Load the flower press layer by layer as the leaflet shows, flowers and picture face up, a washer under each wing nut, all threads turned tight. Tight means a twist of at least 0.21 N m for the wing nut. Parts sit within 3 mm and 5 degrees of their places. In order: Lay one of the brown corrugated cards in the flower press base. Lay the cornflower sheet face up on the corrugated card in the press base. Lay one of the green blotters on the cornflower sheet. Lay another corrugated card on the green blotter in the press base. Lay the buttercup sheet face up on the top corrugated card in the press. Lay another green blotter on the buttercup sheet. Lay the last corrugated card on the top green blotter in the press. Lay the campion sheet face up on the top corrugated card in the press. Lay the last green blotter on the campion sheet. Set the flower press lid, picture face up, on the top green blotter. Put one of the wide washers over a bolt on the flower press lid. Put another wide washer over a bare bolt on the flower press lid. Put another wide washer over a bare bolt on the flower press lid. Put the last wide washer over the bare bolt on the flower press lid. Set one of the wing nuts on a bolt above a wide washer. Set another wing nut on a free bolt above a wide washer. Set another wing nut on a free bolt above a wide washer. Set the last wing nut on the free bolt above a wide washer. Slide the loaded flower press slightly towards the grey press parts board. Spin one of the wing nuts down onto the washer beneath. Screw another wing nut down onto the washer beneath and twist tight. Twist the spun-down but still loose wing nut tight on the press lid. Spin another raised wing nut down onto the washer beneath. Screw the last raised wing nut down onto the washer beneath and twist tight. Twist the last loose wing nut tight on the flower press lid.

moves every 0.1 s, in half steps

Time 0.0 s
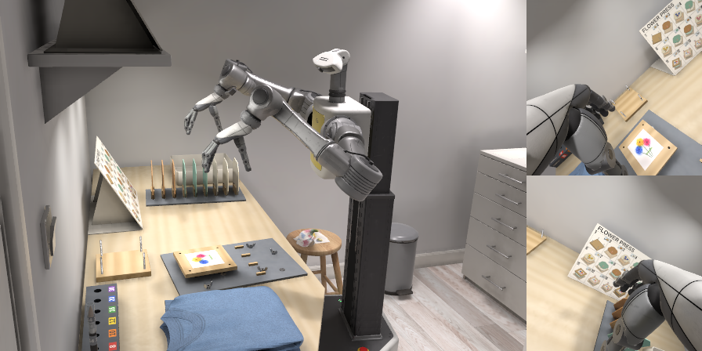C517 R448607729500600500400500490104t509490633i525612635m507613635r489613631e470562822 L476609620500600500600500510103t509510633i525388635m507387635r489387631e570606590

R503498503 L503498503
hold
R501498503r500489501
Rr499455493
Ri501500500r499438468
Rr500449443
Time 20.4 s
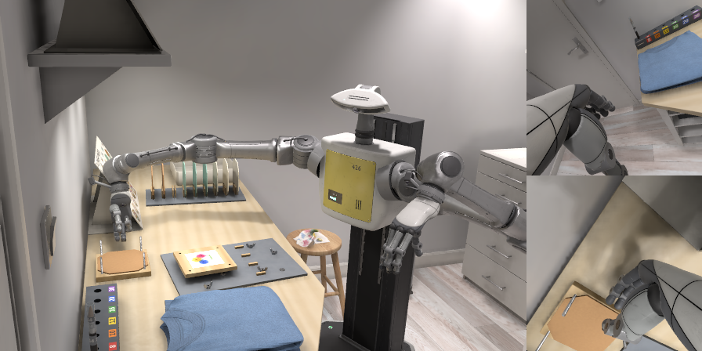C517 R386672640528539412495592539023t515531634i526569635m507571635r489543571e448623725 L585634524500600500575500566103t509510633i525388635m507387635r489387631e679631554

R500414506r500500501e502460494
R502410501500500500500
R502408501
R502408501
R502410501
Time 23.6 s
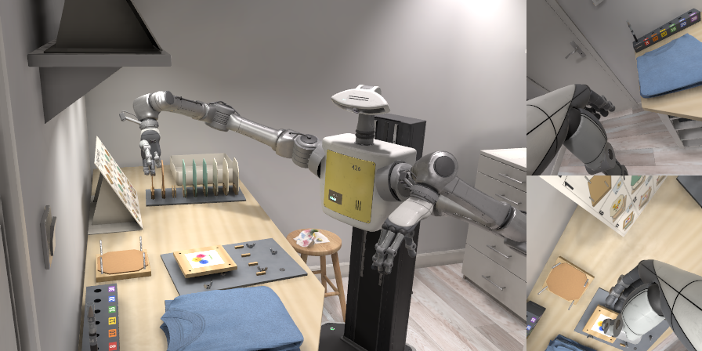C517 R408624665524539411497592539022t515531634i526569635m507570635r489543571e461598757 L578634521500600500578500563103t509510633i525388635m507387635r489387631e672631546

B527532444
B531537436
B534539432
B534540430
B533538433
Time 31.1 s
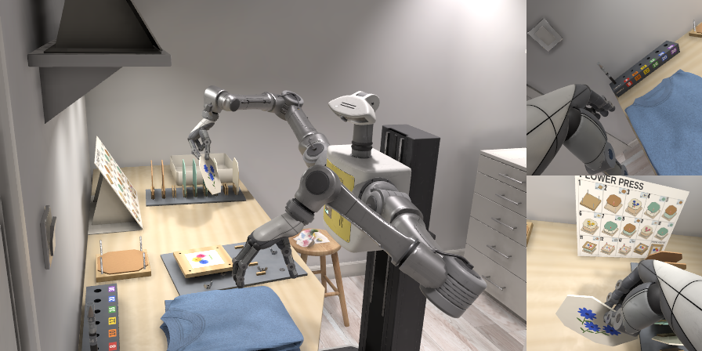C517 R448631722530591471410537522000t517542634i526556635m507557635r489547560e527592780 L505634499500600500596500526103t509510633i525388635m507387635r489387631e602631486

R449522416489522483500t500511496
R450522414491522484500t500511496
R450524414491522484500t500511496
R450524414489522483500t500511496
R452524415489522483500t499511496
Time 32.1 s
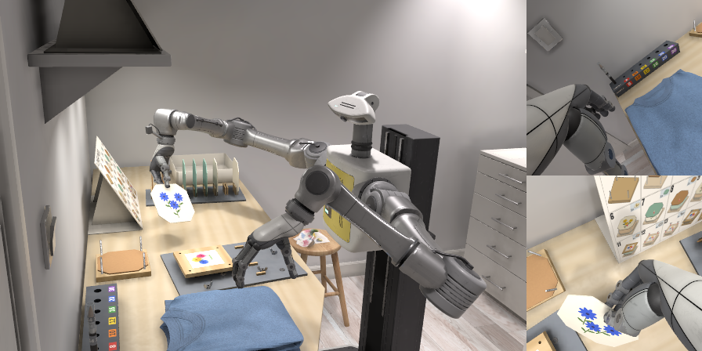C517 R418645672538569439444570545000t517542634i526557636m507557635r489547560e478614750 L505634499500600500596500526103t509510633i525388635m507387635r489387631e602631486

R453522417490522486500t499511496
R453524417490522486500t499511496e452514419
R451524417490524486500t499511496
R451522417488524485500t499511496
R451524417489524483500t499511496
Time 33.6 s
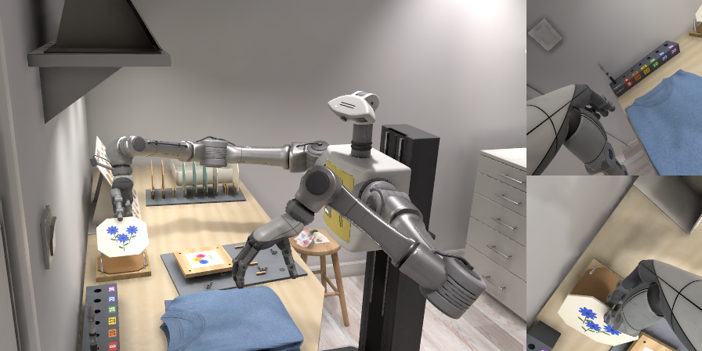C517 R392657627526547416486588545000t517542634i526557636m507557635r489547560e460621703 L505634499500600500596500526103t509510633i525388635m507387635r489387631e602631486

R497510508492502497500t498511496
R494522511489504496500t498510497m499497499
R497538509491504497500t498510496
R501548504t498510497
R502546501496500501500t498511496m500496498
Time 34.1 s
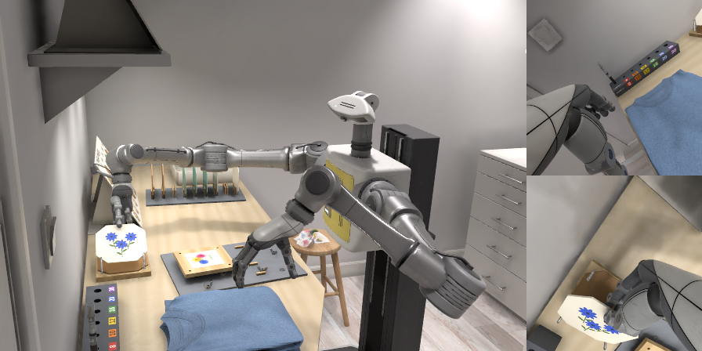C517 R390665628525541412489591540000t517542634i526556636m506558635r489547560e460627705 L505634499500600500596500526103t509510633i525388635m507387635r489387631e602631486

R502538501494500500500t498511496
R503532503492500497500t498511496
R502526505492500497500t498511496m500496499
R503516503t498511496
R503506503498500499500t497511496
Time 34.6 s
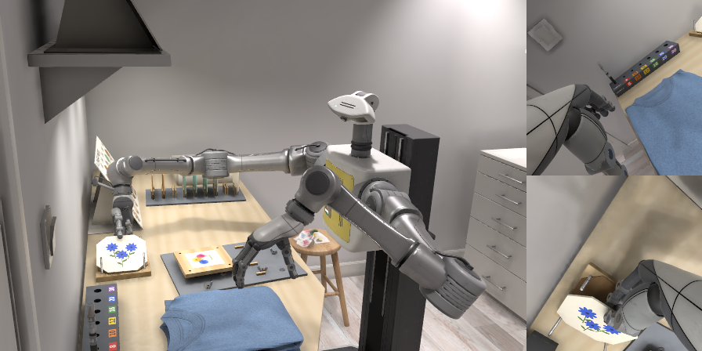C517 R390673628526536410491593535000t517542634i526556636m507557635r489547560e461633705 L505634499500600500596500526103t509510633i525388635m507387635r489387631e602631486

Rt497511496
Rt497511496
R502498501t497511496
Rt497511496
Rt498508497i499495498m500497498
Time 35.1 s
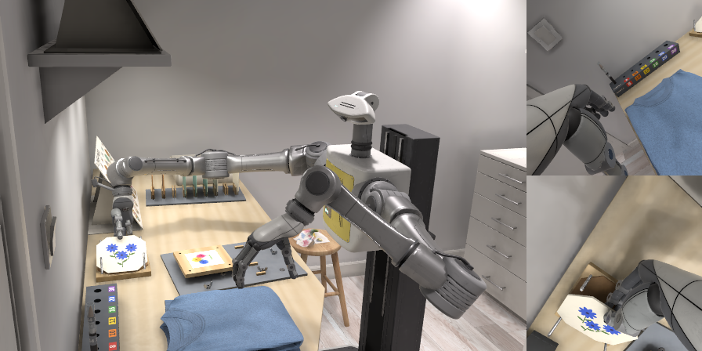C517 R390673627526536410491593535000t517542634i526556636m507557635r489547560e460633705 L505634499500600500596500526103t509510633i525388635m507387635r489387631e602631486

R503498503t499503499i500498499m500499499
R503502503t500499500i500501500m500501500
R502516505
R502528507i499501500m500501500
R500526511t500499500i500501500m500502500
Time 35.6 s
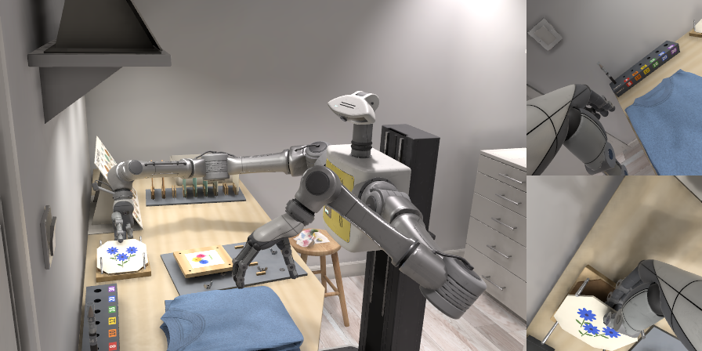C517 R390677628526536410491593535002t517540634i525558636m507559635r489547560e461635705 L505634499500600500596500526103t509510633i525388635m507387635r489387631e602631486

R500520513t500497500i500503500m500503500
R498512516t499493500i500508500m500508500r500498503
R496508522t499492500i500510500m500511501r500497507
R495502526i500508500m500513501r500497507
R494492530t500498500m500509501r500499506e497488501
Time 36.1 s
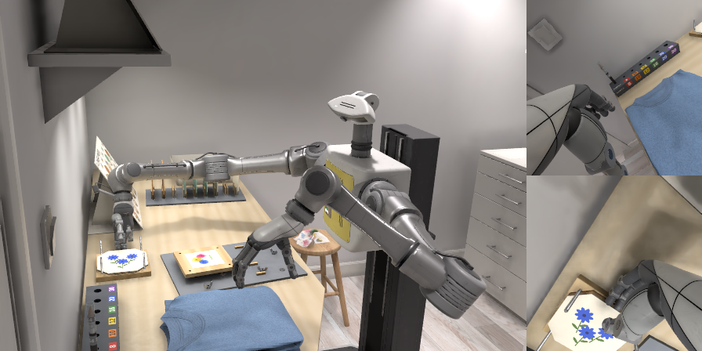C517 R389680633526536410491593535022t515532634i526569636m507571635r489544567e461637706 L505634499500600500596500526103t509510633i525388635m507387635r489387631e602631486

R491474537m500503500r500500504e500478506
R490456547m500498500r500500503e500474511
R500440555501496503500e504470525
R511430559504492508500m500498500e506468543
R527432569508486513500e511466563
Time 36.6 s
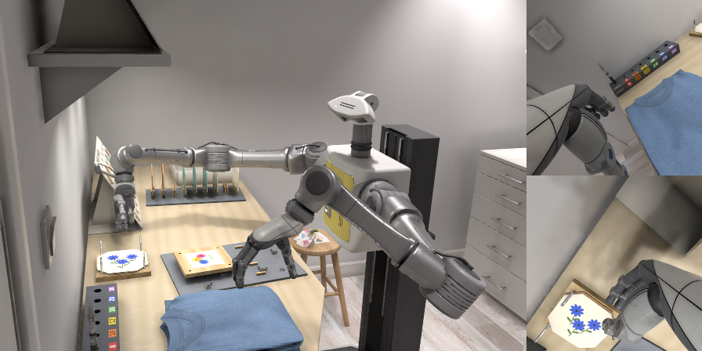C517 R388668645527538411487593536022t515532634i526569636m507570635r489544571e462629715 L505634499500600500596500526103t509510633i525388635m507387635r489387631e602631486

R540444578511480517500
R545450582511478517500
R545450584511478517500
R545450584510478519500
R545450582510476519500
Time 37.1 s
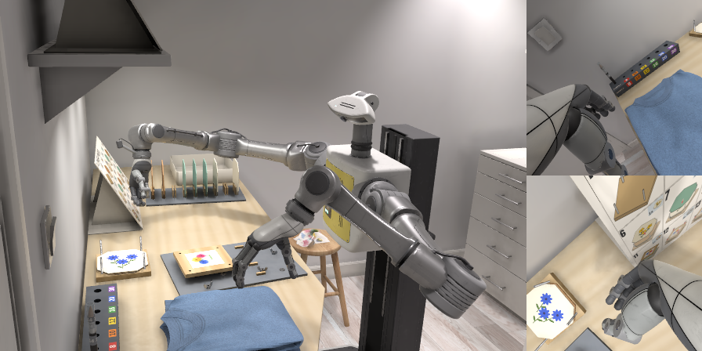C517 R400653670535554423462583541022t515532634i526569636m507570635r489544571e470622738 L505634499500600500596500526103t509510633i525388635m507387635r489387631e602631486

R545450582511476517500
R545452584511478517500
R546456584511478517500
R546458584513476517500
R546458584512476519500
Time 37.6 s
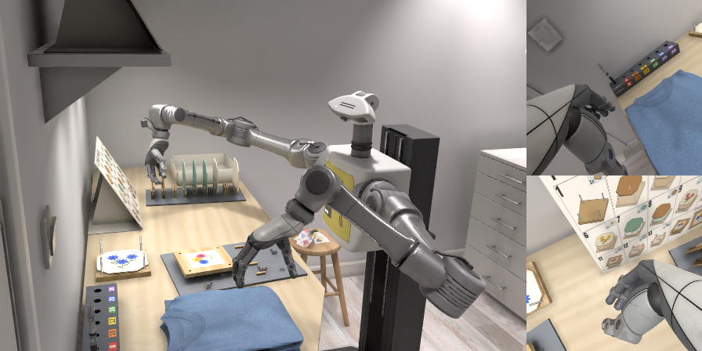C517 R413641693539568439440570539022t515532634i526569636m507570635r489544571e482614756 L505634499500600500596500526103t509510633i525388635m507387635r489387631e602631486

R549460583510478519500
R548464585511478517500
R548466585511478517500
R550468586511478517500
R550470588513478517500
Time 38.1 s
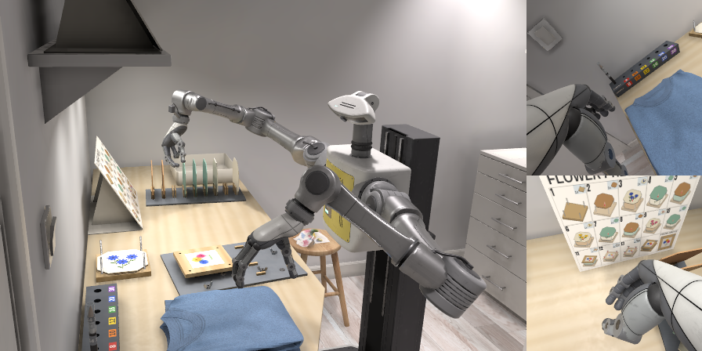C517 R426633717537581455422554532022t515532634i526569636m507570635r489544571e501605771 L505634499500600500596500526103t509510633i525388635m507387635r489387631e602631486

R550472588512478519500
R551474588510478519500
R554476587511480517500
R551476588513480517500
R550480588512478519500
